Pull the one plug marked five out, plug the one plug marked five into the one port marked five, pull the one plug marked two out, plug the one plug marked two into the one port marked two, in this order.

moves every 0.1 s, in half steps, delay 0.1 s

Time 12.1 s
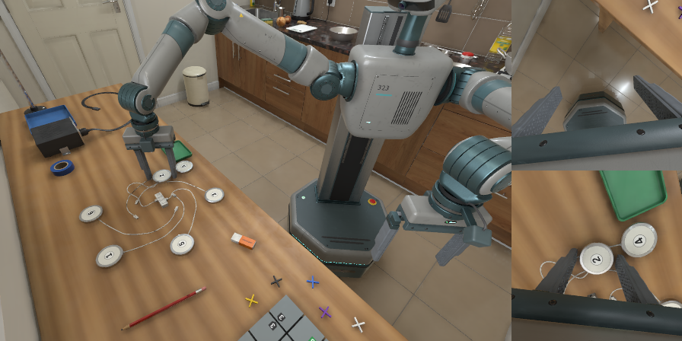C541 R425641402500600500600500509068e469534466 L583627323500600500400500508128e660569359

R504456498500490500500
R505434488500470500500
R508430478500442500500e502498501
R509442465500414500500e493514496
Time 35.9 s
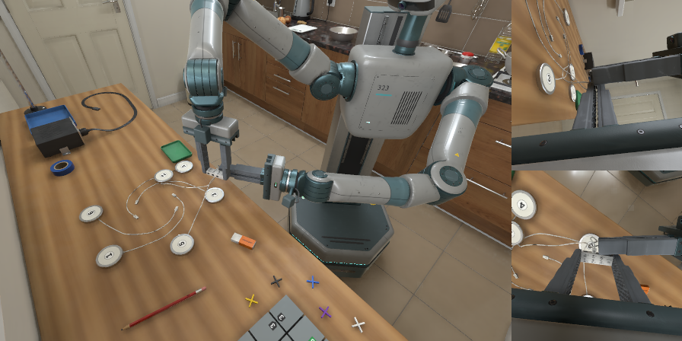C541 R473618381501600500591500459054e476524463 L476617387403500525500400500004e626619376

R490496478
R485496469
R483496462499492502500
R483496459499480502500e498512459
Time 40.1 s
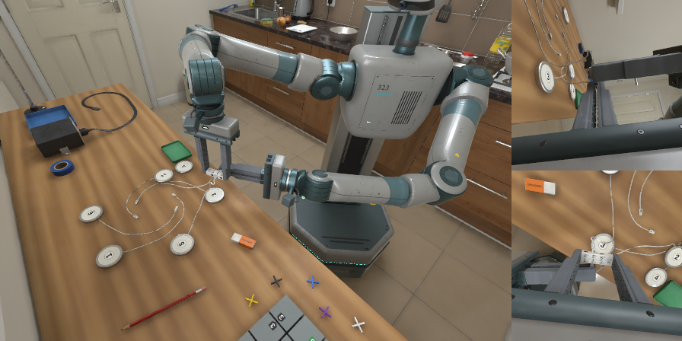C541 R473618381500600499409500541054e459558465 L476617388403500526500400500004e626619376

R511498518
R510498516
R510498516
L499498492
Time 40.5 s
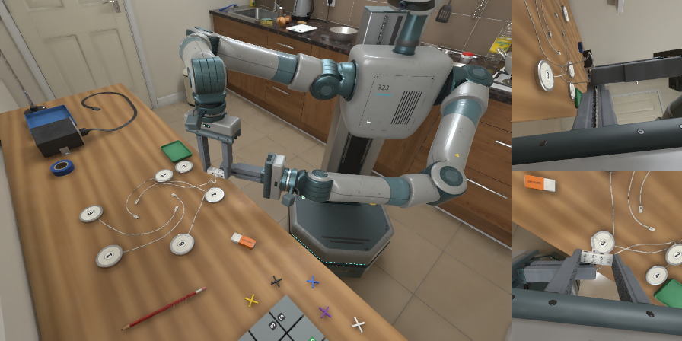C541 R474618383499600499409500542054e458559467 L476617388403500526500400500004e626619376

R508498509
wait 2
R506498505
R504498501
R501498496
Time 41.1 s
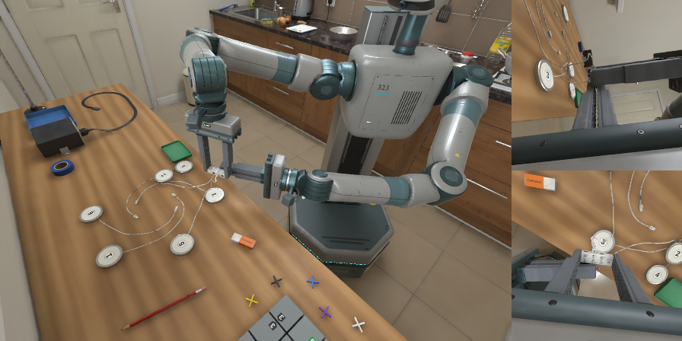C541 R474618383499600498409500542054e458560467 L476617388404500527500400500004e626620376

R500498494
R498498493
R500496494
hold
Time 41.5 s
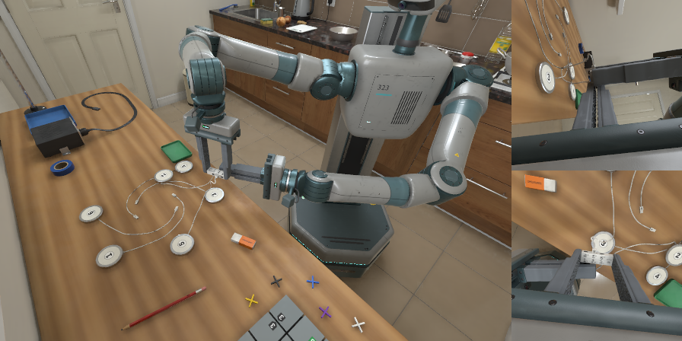C541 R474618382500600500409500541054e459558466 L476617387403500526500400500004e626619377

hold
R500496500
hold
hold
L505498504500500500524
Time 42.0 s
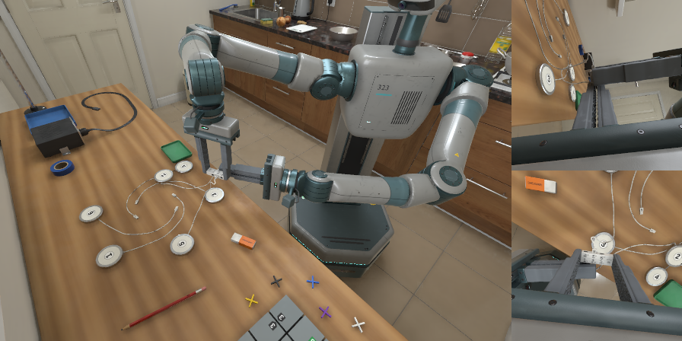C541 R474618381500600500409500541054e459557465 L475617387403500525500400500004e626619377

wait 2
L502496501
L502496501
R493498505 L507496501
R479500509 L517498499
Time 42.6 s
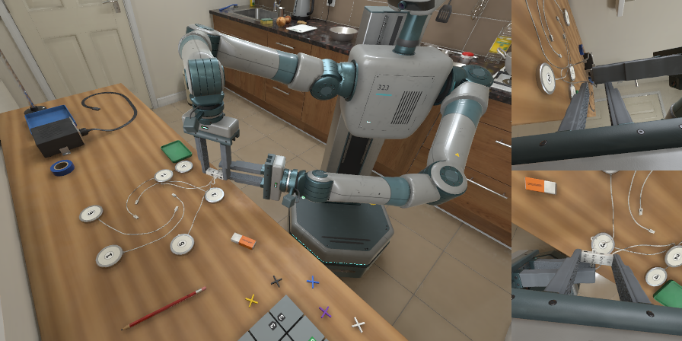C541 R473618381500600500409500541054e459557465 L476617387403500525500400500028e626619376

R454504511500504500500 L529498493e522512490
R428512510500510500500 L542498491500500500508e534516485
R407526504502522501500 L550496490
R393542495502534501500 L556496487500500500517
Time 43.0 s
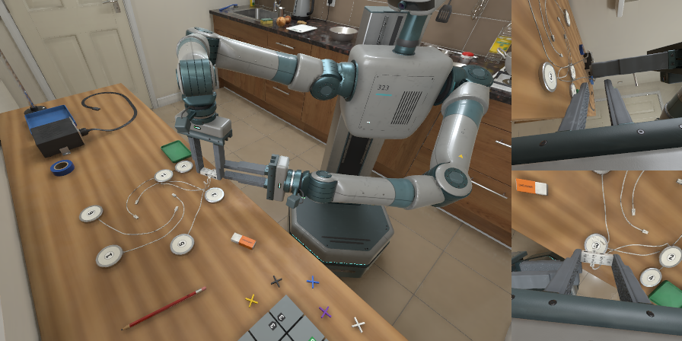C541 R468619382501600500410501543054e458560467 L479617386403500525500400500030e629620375

R386556489500542503500 L559496487
R382562484500548503500 L560498485500502500508
R382564481500548503500 L556498487
R387562482500548503500 L552498489500502500503
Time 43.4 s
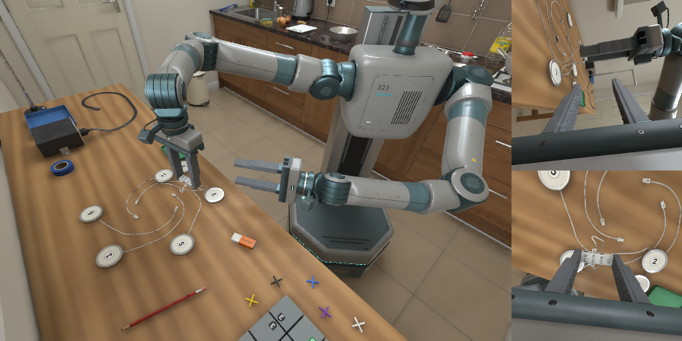C541 R451626380501600501420501560054e458563465 L487617384403500524500400500055e638620370

R404554486499540504500 L541496493
R423544492497530503500 L530498496
R448532503497520503500 L517496499
R467526511
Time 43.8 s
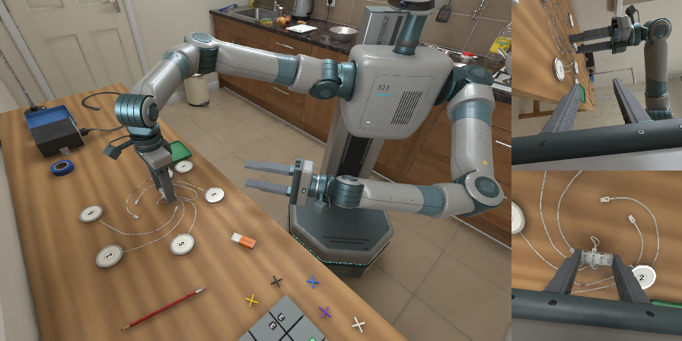C541 R435636378501600501435500576054e458562459 L494617382403500525500400500058e645621367

R481520513
R491516511 L503498503
R496508507
hold
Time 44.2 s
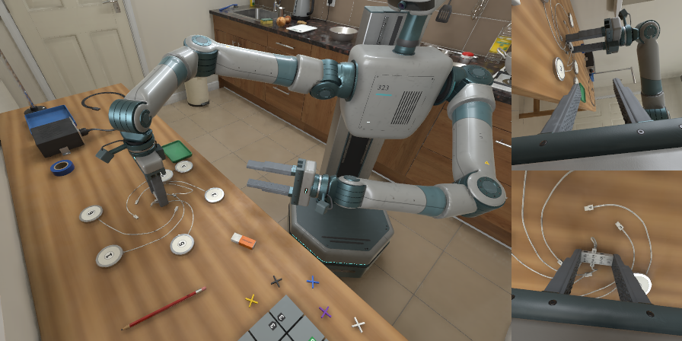C541 R430640379500600500439500579054e458564459 L495617382403500525500400500058e645621367

R502500504
hold
hold
hold
hold
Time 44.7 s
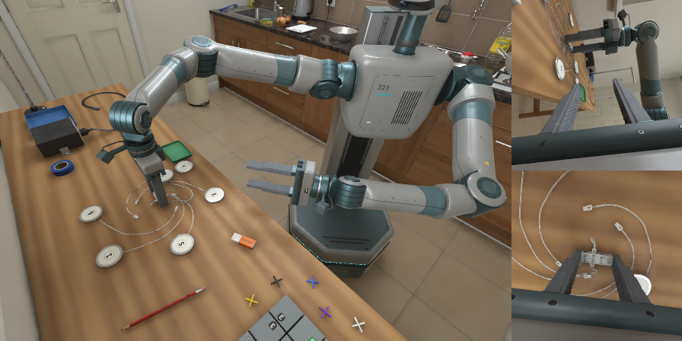C541 R430640379500600500439500579054e458564459 L495617382403500525500400500058e645621367

hold
hold
R503498503500500500510
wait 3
R503488503
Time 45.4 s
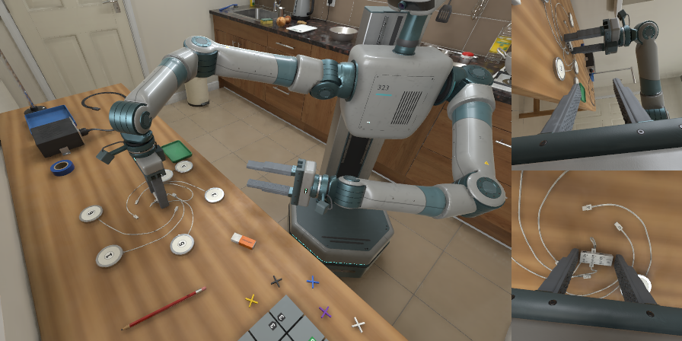C541 R430641379501600500439500579064e458565460 L495618382403500525500400500058e645621367

R503474503
R502454504500510500500
R500430506500530500500
R502424507502558501503
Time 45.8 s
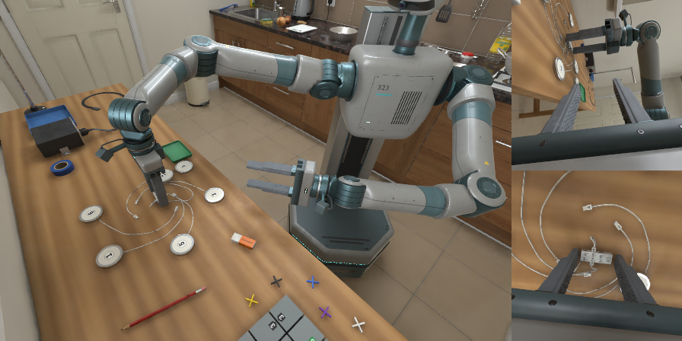C541 R430638379500600500440500580064e458564460 L495617382403500525500400500058e645621367

R502436510502586501500
R502456513502608501500
R500474516500618500500 L500498503
R498486517500624500500
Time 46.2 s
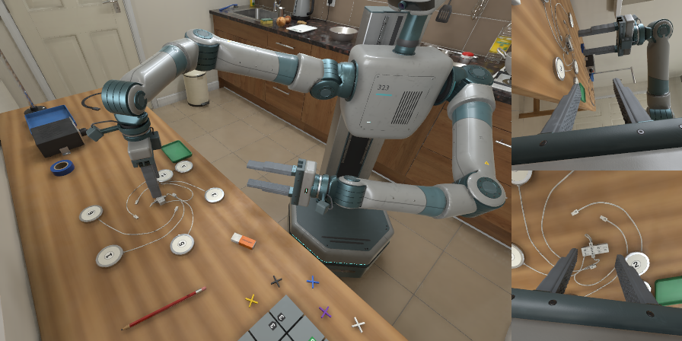C541 R430628380500600500474500597067e459560460 L495617382403500525500400500058e645621367

R499490520500626500500
R499496528500626500504
R499500538502626501500
R498504546502614501503
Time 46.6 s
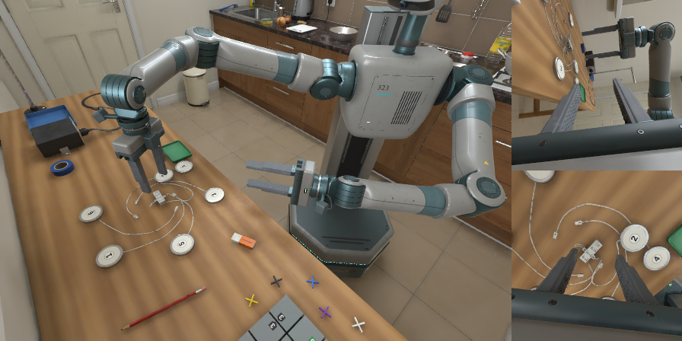C541 R429627383500600500540500592070e459559463 L495617382403500525500400500058e645621367

R495506549502596501500e489544538
R495508549500576500500
R497510547500564500500
R498510546500558500500
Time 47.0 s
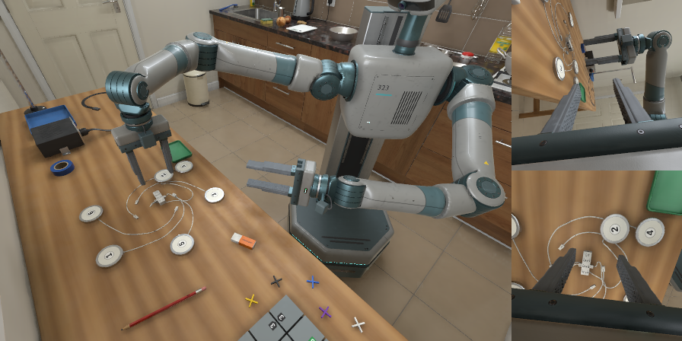C541 R428628389500600500582500557073e457565470 L495617382403500525500400500058e645621367

R499508541502552501500e494550529
R499508538503546500503e499512523
R500508537503544500500e506468526
R500506540500542500500e509444529
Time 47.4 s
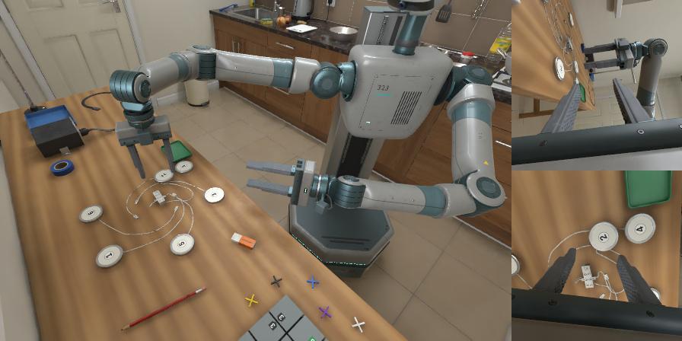C541 R427630395500600499595500530074e455574475 L495617382403500525500400500058e645621367

R499506538500540500500e511450530
R498506536500538500500e509462523
R499504528500530500500
R500502518
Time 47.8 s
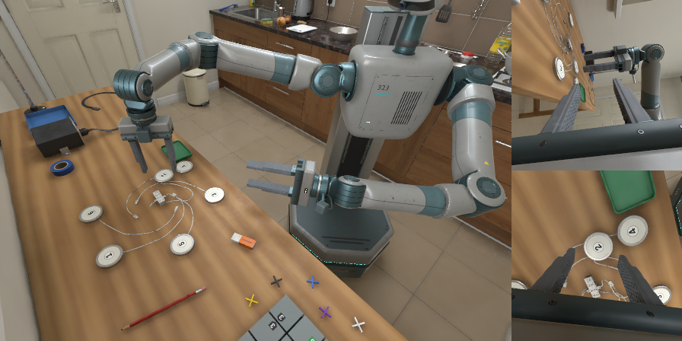C541 R426631401500600500600500509076e457565480 L495617382403500525500400500058e645621367

hold
hold
hold
hold
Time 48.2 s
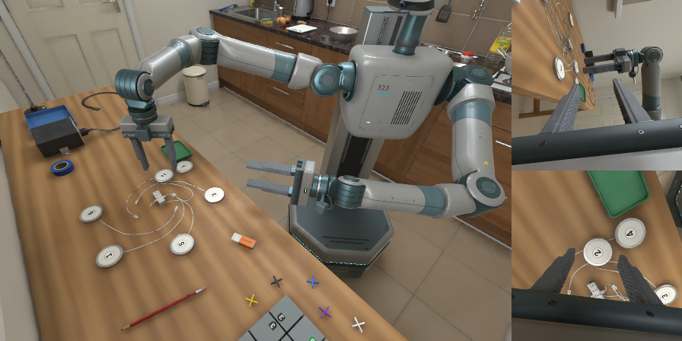C541 R426632403500600500600500501076e458563482 L495617382403500525500400500058e645621367

R504512501
R506528500
R507542501
R504544501
R503536503
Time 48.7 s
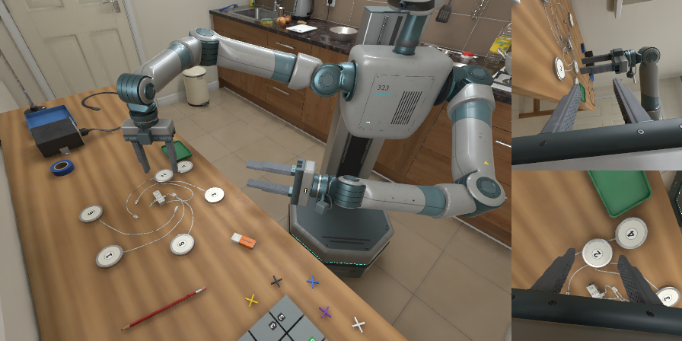C541 R426635402500600500600500501076e458564482 L495617382403500525500400500058e645621367

R503524503
R503512503
hold
hold
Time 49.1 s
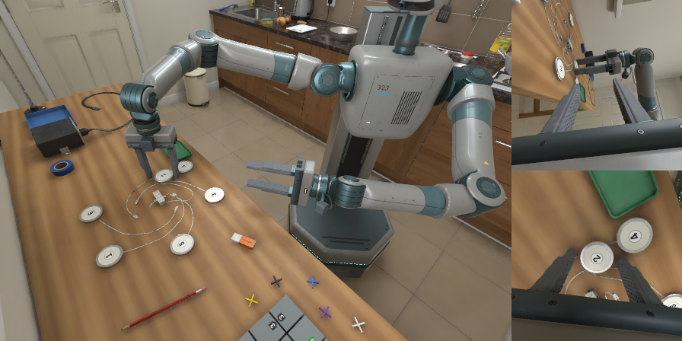C541 R427640402500600500600500501076e457565482 L495617382403500525500400500058e645621367

R503498503500500500460
R502498501500500500460
R502496501500500500460
R502496501500500500490
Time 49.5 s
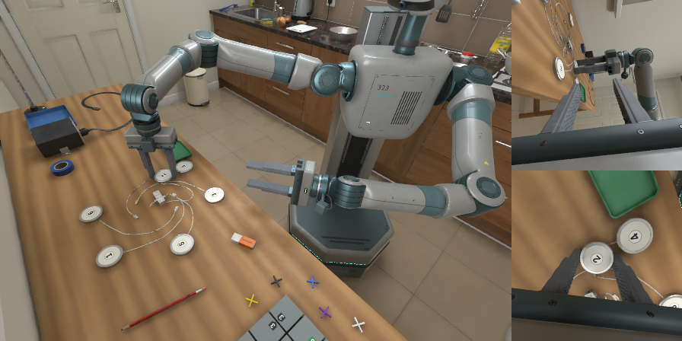C541 R427641402500600500600500501059e457565482 L495617382403500525500400500058e645621367

R503498503500500500490
R503498503500500500490
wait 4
R502482501
R500464503
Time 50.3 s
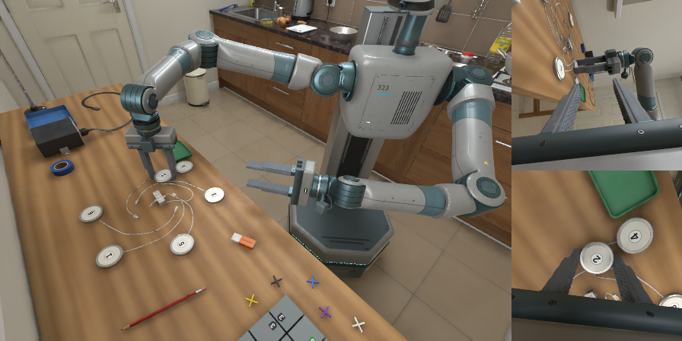C541 R427641402500600500600500501058e457566482 L495617382403500525500400500058e645621367

R499430504
R493402508500504500500
R471396522500512500500
R444408541500524500500e507474501
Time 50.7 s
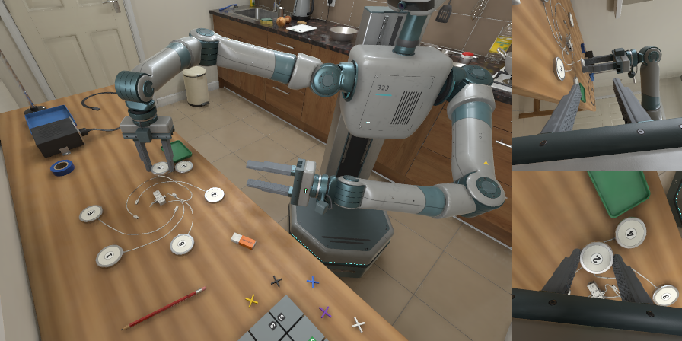C541 R426630403500600500600500500058e458564482 L495617382403500525500400500058e645621367

R417448558500534500500e504484501
R404492566500538500500e502498501
R418544556500532503500
R441582541500522503500
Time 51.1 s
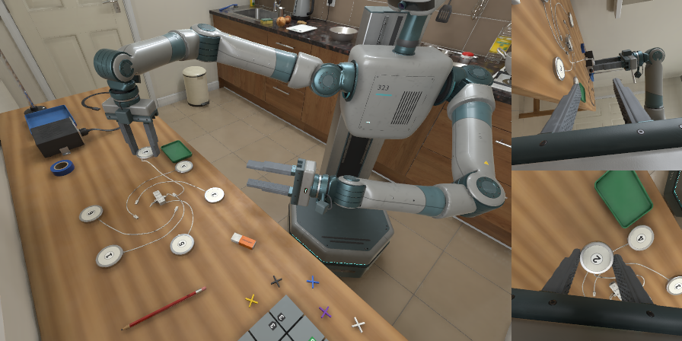C541 R413623410501600500599499483058e458561483 L495617382403500525500400500058e645621367

R469592524
R488582514
R498560506
R502538504
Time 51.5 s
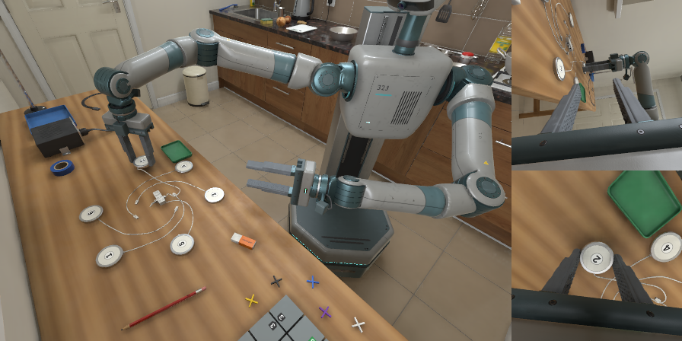C541 R407637414500600500597500476058e458565483 L495618382403500525500400500058e645621367

R503520503
hold
hold
hold
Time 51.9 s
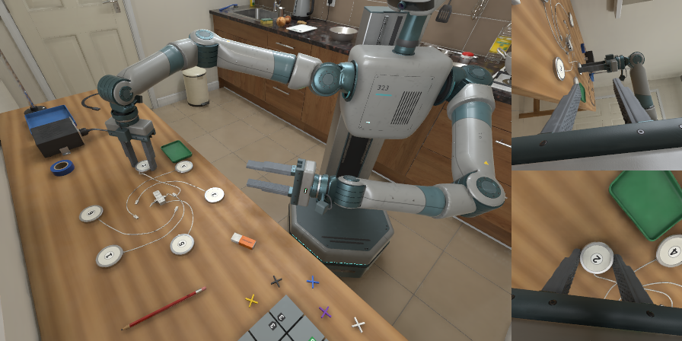C541 R407641414500600500597500476058e457566484 L495617382403500525500400500058e645621367

hold
R502498501500502500510
hold
hold
R503498503500500500500
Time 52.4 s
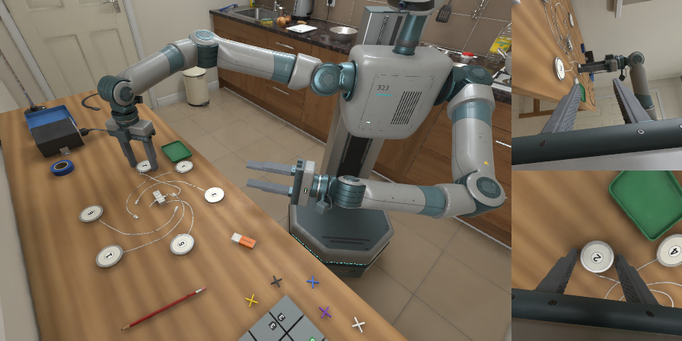C541 R407641414500600500597500475068e457566483 L495617382403500525500400500058e645621367

R503494503
R503482503
R503464503
R502432501
R502402501
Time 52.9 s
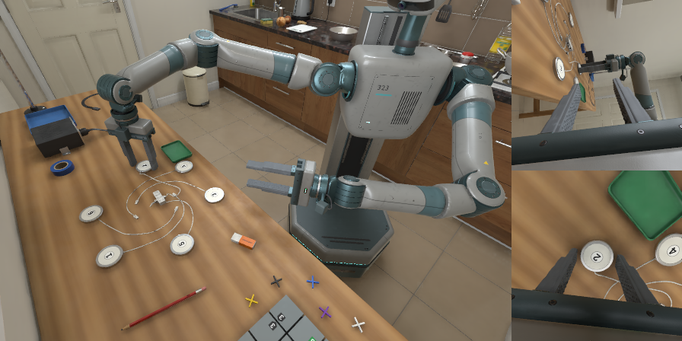C541 R407639414500600500597500475068e457566483 L495617382403500525500400500058e645621367

R503388503e505476488
R503388503
R503410503
R503434503
